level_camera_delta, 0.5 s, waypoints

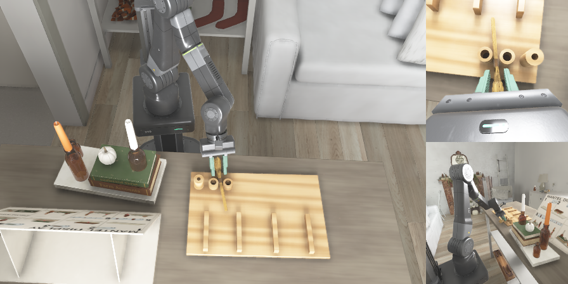R 41 1168 711, 8 88 -46, -99 0 -17, 30. Base. Camera 1204, 1 81 58, 100 -2 0

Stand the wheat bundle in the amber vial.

R500503497500500500497
